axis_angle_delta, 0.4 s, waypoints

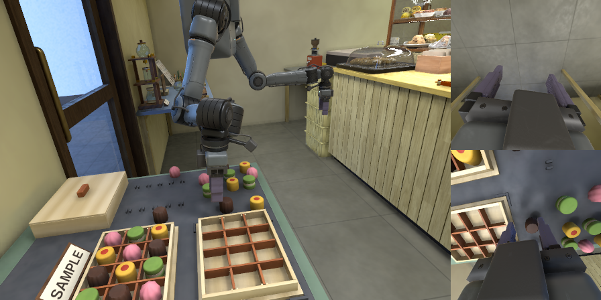R 93 -668 999, -8 -3 -100, -26 97 0, 49. L 541 286 939, 0 0 -100, 0 -100 0, 94. Base. Camera 231 -1260 1369, -16 91 -39, 99 14 -8

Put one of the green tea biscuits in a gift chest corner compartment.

right position: -4.1 9.1 -0.1; rotation: -0.18 0.98 -0.08 2.2
left position: 0.0 0.0 0.0
base: 0.0 0.0 0.0
